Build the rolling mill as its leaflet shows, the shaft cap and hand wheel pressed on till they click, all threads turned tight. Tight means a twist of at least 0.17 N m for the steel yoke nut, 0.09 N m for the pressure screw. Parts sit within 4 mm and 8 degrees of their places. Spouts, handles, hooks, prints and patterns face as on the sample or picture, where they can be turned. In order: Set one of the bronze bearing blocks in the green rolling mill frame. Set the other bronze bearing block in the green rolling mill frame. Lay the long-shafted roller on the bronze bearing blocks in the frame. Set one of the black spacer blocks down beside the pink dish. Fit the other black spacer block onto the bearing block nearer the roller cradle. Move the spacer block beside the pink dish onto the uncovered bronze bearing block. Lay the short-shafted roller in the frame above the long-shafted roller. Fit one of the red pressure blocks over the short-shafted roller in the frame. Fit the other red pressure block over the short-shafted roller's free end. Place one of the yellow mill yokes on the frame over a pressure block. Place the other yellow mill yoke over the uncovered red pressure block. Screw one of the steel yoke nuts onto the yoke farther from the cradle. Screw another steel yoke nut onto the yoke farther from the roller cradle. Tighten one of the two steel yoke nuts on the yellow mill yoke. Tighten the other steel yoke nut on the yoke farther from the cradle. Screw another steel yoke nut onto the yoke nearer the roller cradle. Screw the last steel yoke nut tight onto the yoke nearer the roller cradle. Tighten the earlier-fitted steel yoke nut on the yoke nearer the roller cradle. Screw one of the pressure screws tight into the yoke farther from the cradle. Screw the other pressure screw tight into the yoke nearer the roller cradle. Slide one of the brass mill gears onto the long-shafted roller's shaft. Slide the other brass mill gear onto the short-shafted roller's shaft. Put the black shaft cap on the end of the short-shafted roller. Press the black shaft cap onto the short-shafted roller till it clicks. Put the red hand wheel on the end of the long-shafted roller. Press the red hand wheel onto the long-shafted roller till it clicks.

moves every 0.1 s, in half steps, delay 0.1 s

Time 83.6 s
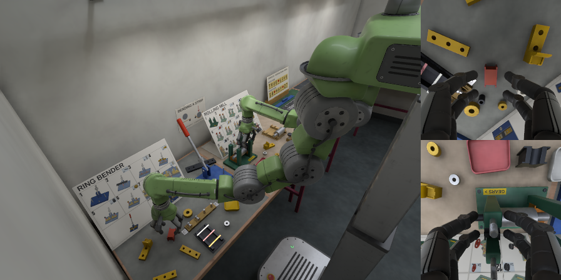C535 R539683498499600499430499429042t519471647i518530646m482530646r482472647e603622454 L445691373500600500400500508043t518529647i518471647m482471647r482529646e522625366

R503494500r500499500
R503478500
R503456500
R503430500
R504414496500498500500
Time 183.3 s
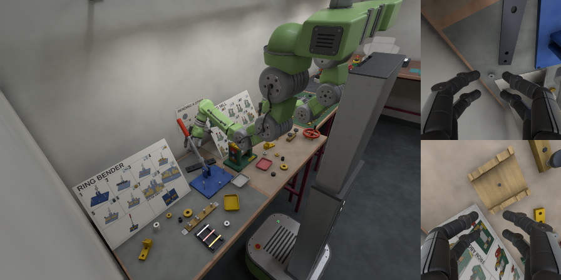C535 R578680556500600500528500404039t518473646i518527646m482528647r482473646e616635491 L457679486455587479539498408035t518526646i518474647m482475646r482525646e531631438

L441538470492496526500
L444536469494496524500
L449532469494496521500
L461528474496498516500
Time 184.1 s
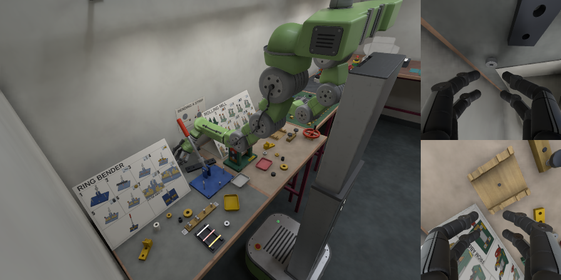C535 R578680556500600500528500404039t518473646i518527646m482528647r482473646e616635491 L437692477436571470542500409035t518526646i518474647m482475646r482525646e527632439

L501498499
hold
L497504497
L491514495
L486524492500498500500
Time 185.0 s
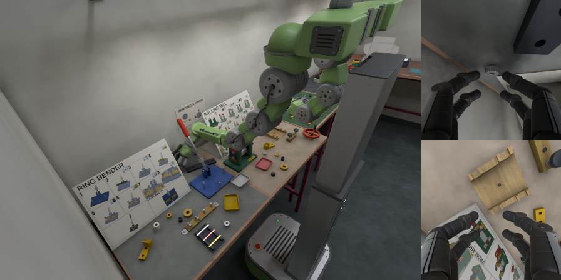C535 R578680556500600500528500404039t518473646i518527646m482528647r482473646e616635491 L433699475436571469543500410035t518526646i518474647m482475646r482525646e524631441

L497506497
hold
hold
hold
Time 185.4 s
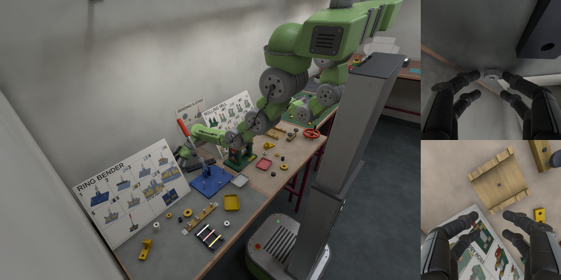C535 R578680556500600500528500404039t518473646i518527646m482528647r482473646e616635491 L432701475436571470543500410035t518526646i518475647m482475646r482525646e522630441

hold
hold
Li500499500
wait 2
Lt500495500i500506500m500504500r500496500
Lt500489500i500512500m500510500r500490500
Lt500494500i500506499m500505500r500495500
L501500499t500497499i500507498m500506499r500494499
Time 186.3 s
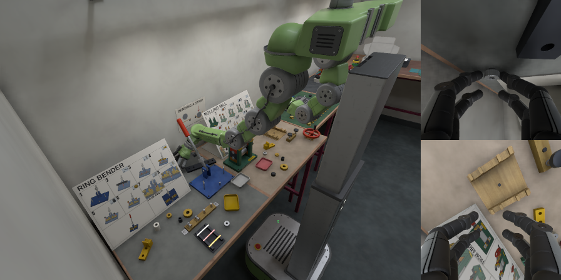C535 R578680556500600500528500404039t518473646i518527646m482528647r482473646e616635491 L432701475436571470543500410022t518519646i518481647m482481646r482519646e522630441

Lt500494498i500511496m500510497r500490497
Lt500496498i500507498m500506498r500494498
L506494500t500496499i500505499m500502499r500498499
L514484505501502499500
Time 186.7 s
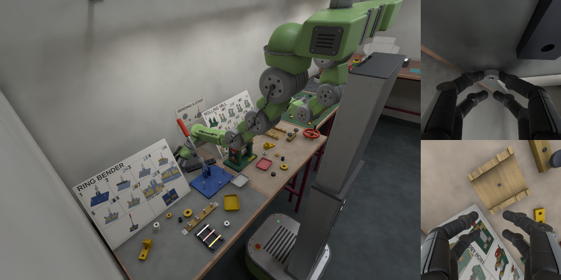C535 R578680556500600500528500404039t518473646i518527646m482528647r482473646e616635491 L432701475436571470543500410020t518518646i518482646m482488644r482512644e522630441

L526480513506508500500m500499501
L540490524511514497500
L554492533511520494500i500506498r500499500
L561484540507526490500m500501500
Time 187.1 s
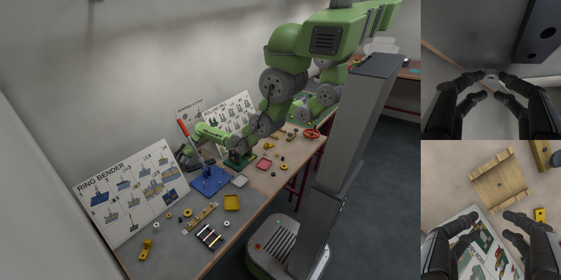C535 R578680556500600500528500404039t518473646i518527646m482528647r482473646e616635491 L439699479436574478536504407020t518518646i518482646m482487645r482513644e528633437

L566474534500526486500t500495499i500507498m500502499r500498500
L573462524491524483500t500494498i500509497m500503498r500497499
L575454513487518485500t500493498i500510497m500504498r500496499
L575450504488510489500t500492497i500511496m500505498r500496498
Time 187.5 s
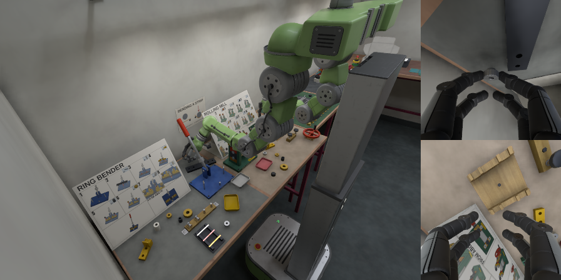C535 R578680556500600500528500404039t518473646i518527646m482528647r482473646e616634491 L454692486440579488519499402020t518518646i518482646m482489644r482511644e536636432

L574448500493500490500i500512496m500505499r500496499
L573446495496492493500t500492497m500503499r500497499
L570442483500490494500t500490496i500514495m500503499r500496499
L567440467500488494500t500490497i500514496
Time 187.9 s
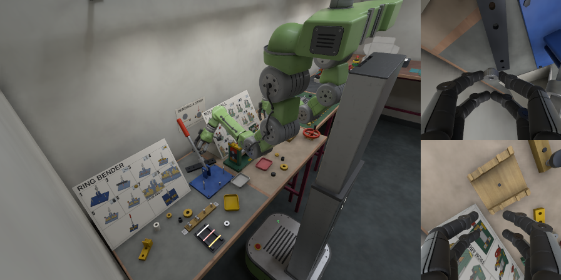C535 R578680556500600500528500404039t518473646i518527646m482528647r482473646e616634491 L469682486445582484518494402019t518517646i518482646m482493643r482507643e541636429

L561444453498488496500
L555452441499488499500
L546464428497490503500
L535478412497492506500
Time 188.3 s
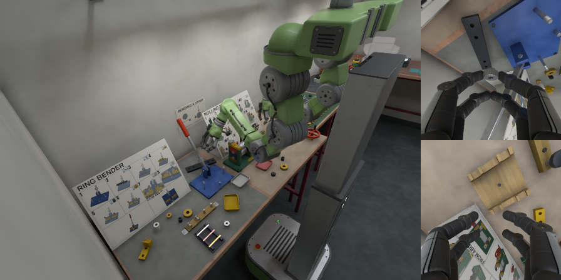C535 R578680556500600500528500404039t518473646i518527646m482528647r482473646e616634491 L482670476448583481525494403019t518517646i518482647m482493643r482506643e547635421

L518490402497492509500
L498500394497492509500
L481510392497492509500
L468520396499492510500
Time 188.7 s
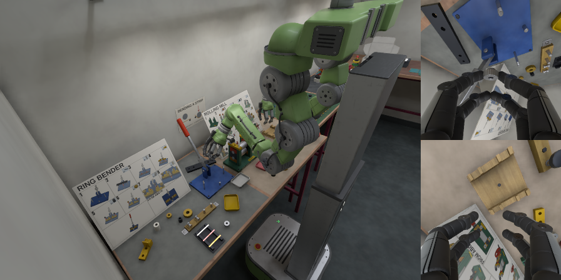C535 R578680556500600500528500404039t518473646i518527646m482528647r482473646e616634491 L484669455444580478530495405019t518517646i518482647m482493643r482506643e555636405

L458530404498492511500
L453538410496492513500
L455544417496494513500
L458548425498494511500
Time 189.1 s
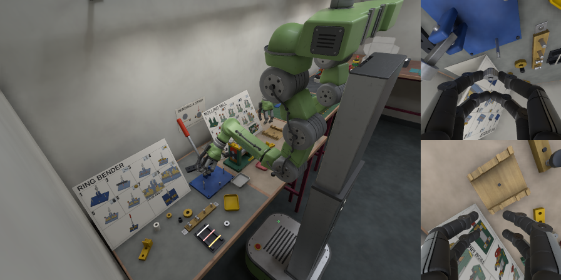C535 R578680556500600500528500404039t518473646i518527646m482528647r482473646e616634491 L475676435440575474535496406019t518517646i518482647m482493643r482506643e564636396

L459554429499492510500
L461560428500490508500
L468566432502490507500
L478568439503494506500
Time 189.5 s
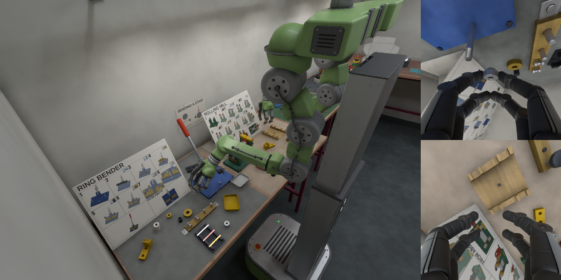C535 R578680556500600500528500404039t518473646i518527646m482528647r482473646e616634491 L466687420437571470541498409019t518517646i518482647m482493643r482506643e571637398

L488562454503496503500
L499550472
L502534489501500501500
hold
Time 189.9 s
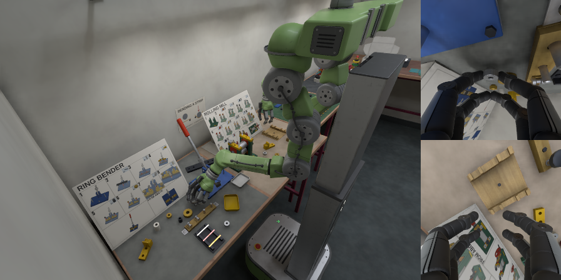C535 R578680556500600500528500404039t518473646i518527646m482528647r482473646e616634491 L464699412437571470543500410019t518517646i518482647m482493643r482506643e573638401

L501502499t500494498i500510497m500499501r500502501
Lt500496499i500507498m500495502r500505502
hold
Lt500498499i500504499m500499500r500501500
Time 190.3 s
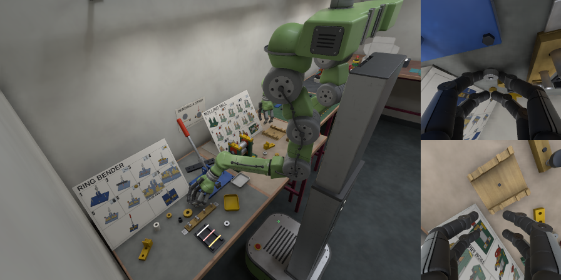C535 R578680556500600500528500404039t518473646i518527646m482528647r482473646e616634491 L464701412436571470543500410020t518518647i518482647m482491644r482509644e573639401

Lt500499500i500501500m500503499r500497499
Lt500500499i500499500m500502499r500498499
Lt500501499i500498499m500500499r500500499
Lt500502500i500498500m500498500r500502500
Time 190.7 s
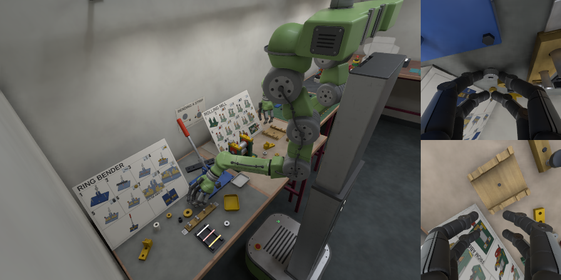C535 R578680556500600500528500404039t518473646i518527646m482528647r482473646e616634491 L464701412436571470543500410022t518519647i518481648m482491643r482508643e573639401

Lt500503500i500497500m500497500r500503500
Lt500508500i500493500m500488502r500512502
Lt500506500i500494500m500487503r500514503
Lm500488502r500512502
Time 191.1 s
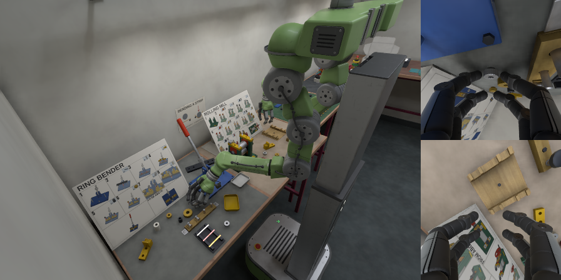C535 R578680556500600500528500404039t518473646i518527646m482528647r482473646e616634491 L464700412436571470543500410032t518524647i518476647m482485644r482515644e573639401

Lm500493501r500507501
L506492500m500496501r500504501
L513476504
L516468507500502497500
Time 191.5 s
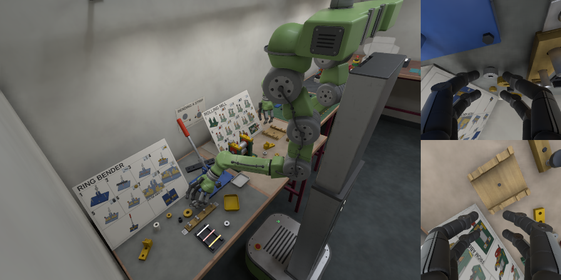C535 R578680556500600500528500404039t518473646i518527646m482528647r482473646e616634491 L465699412436571470543500410037t518526647i518473647m482475646r482525646e573638400

L513470504498506493500i500500499m500499500r500501500
L506478503498512485500
L499484501498516476500
L494488500499522472500
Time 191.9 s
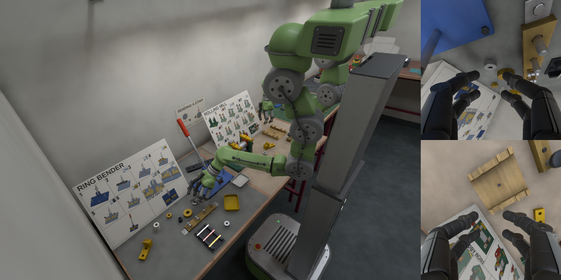C535 R578680556500600500528500404039t518473646i518527646m482528647r482473646e616634491 L467694414440576473537496407037t518526647i518474646m482474646r482526647e575637400

L491492497499524472500
L491492497502526472500
L490492499502526472500
L490492499503526473500
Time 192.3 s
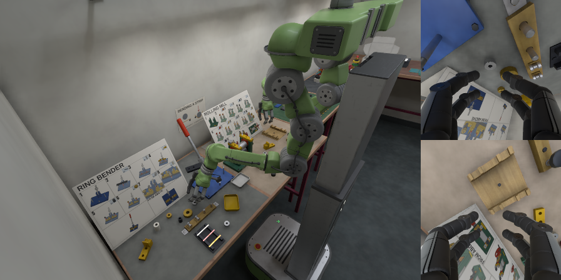C535 R578680556500600500528500404039t518473646i518527646m482528647r482473646e616635491 L466692414453587483518491402037t518526647i518474646m482474646r482526647e570638405

L491494497503526473500
L491494497505528474500
L491496497505530474500
L491498497506528476500
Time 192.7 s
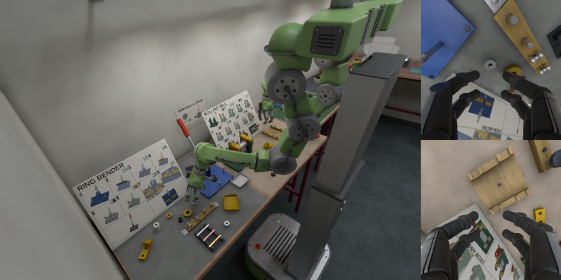C535 R578680556500600500528500404039t518473646i518527646m482528647r482473646e616634491 L464692414468595494497492400037t518526647i518474646m482474646r482526647e561638408

L491498497506526479500
L493500499508524483500
L494502497507518487500
L497502497504510493500
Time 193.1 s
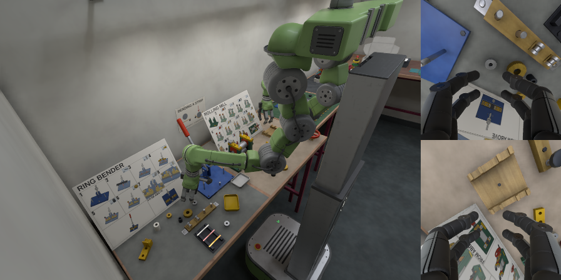C535 R578680556500600500528500404039t518473646i518527646m482528647r482473646e616634491 L462692414482598503477499403037t518526647i518474646m482474646r482526647e551637410

L501500499
hold
hold
hold
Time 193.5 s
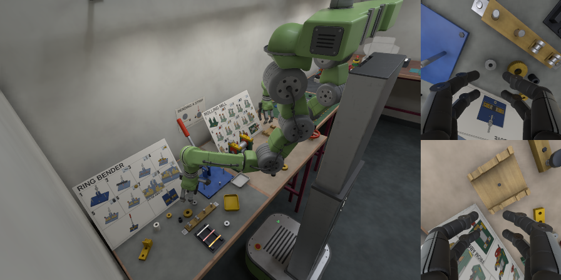C535 R578680556500600500528500404039t518473646i518527646m482528647r482473646e616634491 L462692414484599505475501403037t518526647i518474646m482474646r482526647e549637410

L503512500497500500500
L504526501
L503534503
L503536500
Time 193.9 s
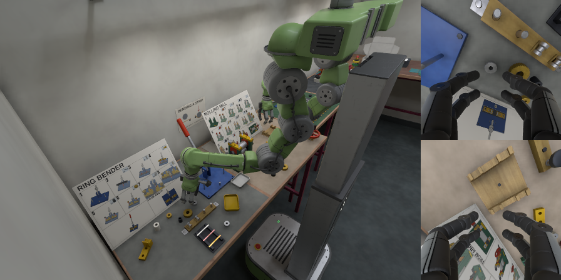C535 R578680556500600500528500404039t518473646i518527646m482528647r482473646e616635491 L462696414485599503475499403037t518526647i518474646m482474646r482526647e549637410

L503534500
L501526499
L501514499
hold
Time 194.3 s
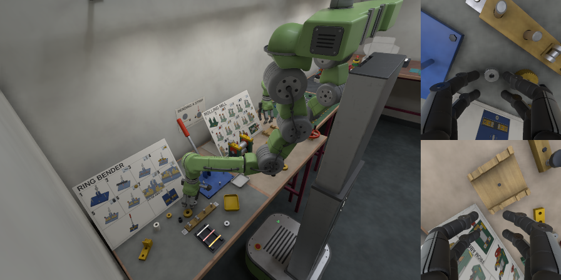C535 R578680556500600500528500404039t518473646i518527646m482528647r482473646e616634491 L462702415485599503475499403037t518526647i518474646m482474646r482526647e549638410

hold
hold
Rt500502500i500498500m500497499r500502500 Lt500494500i500505500m500505500r500495500
Rt500505499i500493499m500492498r500507499 Lt500489500i500510500m500511500r500489500
Rt500501500i500498500m500498500r500502500 Lt500489500i500511500m500511500r500489500
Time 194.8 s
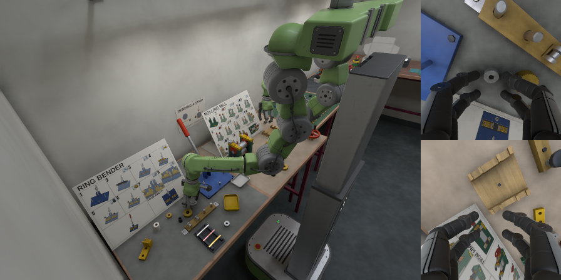C535 R578680556500600500528500404037t518474646i518527646m482526646r482473646e616635491 L463703414484599503475499403031t518523647i518476646m482476646r482524647e549638410

Ri500501500m500501500r500499500 Lt500497499i500503499m500504499r500496499
Ri500503501m500503501 Lt500495497i500508497m500507497r500493497
Lt500492496i500513495m500510496r500490496
R497496494500496500500 L501490499t500491497r500490496
